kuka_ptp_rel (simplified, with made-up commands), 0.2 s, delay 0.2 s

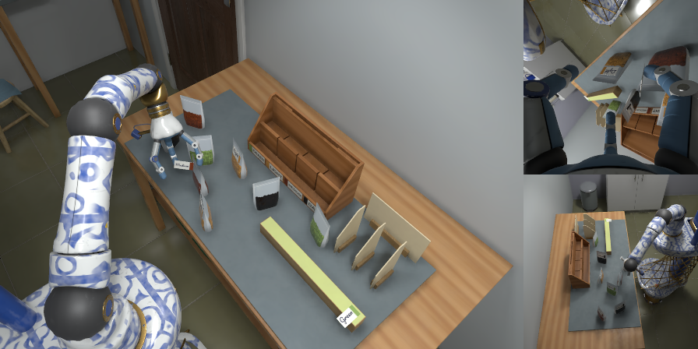R joints -46 54 -2 66 -15 91 35, 439 277 200, -16 -56 -81, 95 15 -29, 103, tips 0 -59 146, 51 30 146, -52 30 146. Torso joints 565. Base. Camera 134 -408 1078, 41 45 -79, 74 -67 0

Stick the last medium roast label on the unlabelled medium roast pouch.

PTP_REL {A1 0.01, A2 1.66, A3 -0.21, A4 1.56, A5 0.63, A6 -4.13, A7 2.30}
